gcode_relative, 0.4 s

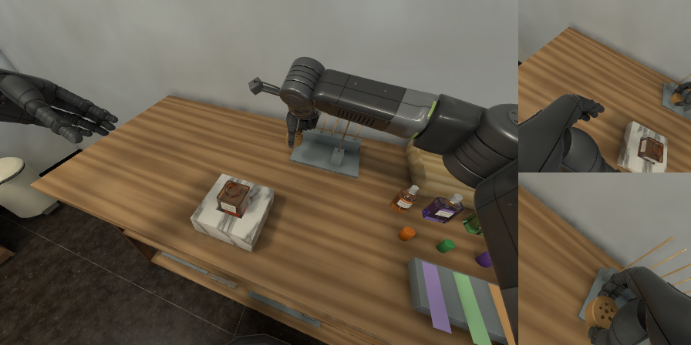R 641 -148 104, 0 0 -100, 90 -43 0, 40, tips 15 19 124, 24 73 125, 6 74 125, -10 40 59, -21 40 53. L 467 238 269, -13 -75 -64, -92 -15 36, 96, tips 15 12 123, 21 -106 124, 4 -106 125, -13 -107 122, -28 -104 102. Base. Head -4 36. Camera 167 -5 458, 69 -6 -72, -8 -100 1

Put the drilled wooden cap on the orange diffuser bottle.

T1 G91 G1 X-49.0 Y45.8 Z22.8 A-0.1 B0.4 C14.8 S25.1
T1 M100 (ring) -0.8 1.5 -1.9
T1 M100 (little) -0.5 1.0 -1.8
T2 G91 G1 X-0.1 Y-0.3 Z0.1
